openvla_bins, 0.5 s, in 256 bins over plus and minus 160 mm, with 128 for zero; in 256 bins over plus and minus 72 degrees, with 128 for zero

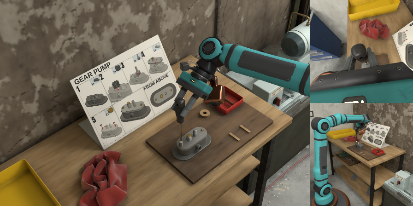R 82 24 1340, -51 85 10, -68 -47 56, 33. Camera 1190, -7 -72 -69

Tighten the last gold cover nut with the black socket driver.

127 128 128 130 153 152 54
